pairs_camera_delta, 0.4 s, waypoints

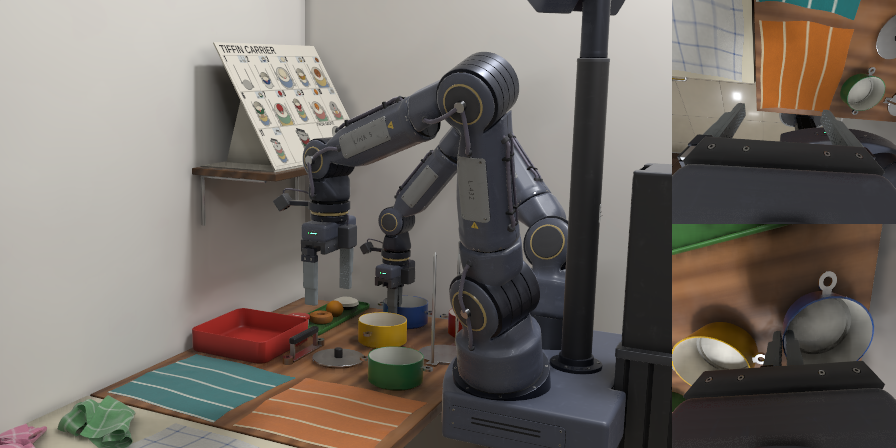R 139 210 2056, -1 98 18, 57 -14 81, 6. L -12 111 1463, -1 98 19, 47 -16 87, 110. Base. Camera 625, 1 -98 -18

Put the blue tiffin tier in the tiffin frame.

R: position x=+0 y=+0 z=+0 grip=-6 | L: position x=+0 y=+0 z=+0 | base forward=+0 left=+0 turn_left=+0.0
